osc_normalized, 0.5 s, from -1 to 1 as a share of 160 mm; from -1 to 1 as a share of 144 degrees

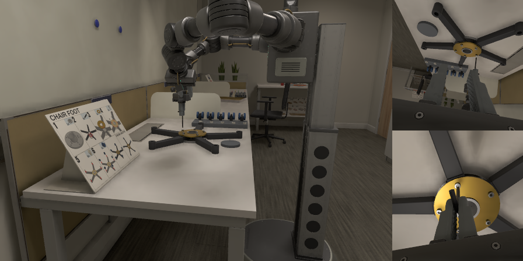R 593 -156 145, 0 0 -100, -38 -93 0, 5. L 450 266 306, 0 -71 -71, 100 0 0, 30. Base. Camera 142 1365 429, 23 -94 -24, -97 -24 0

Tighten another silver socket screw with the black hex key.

[-0.008, 0.025, 0.021, -0.001, 0.000, 0.437, 1.00, 0.000, 0.000, 0.000, 0.000, 0.000, 0.000, 0.46, 0.000, 0.000, 0.000]
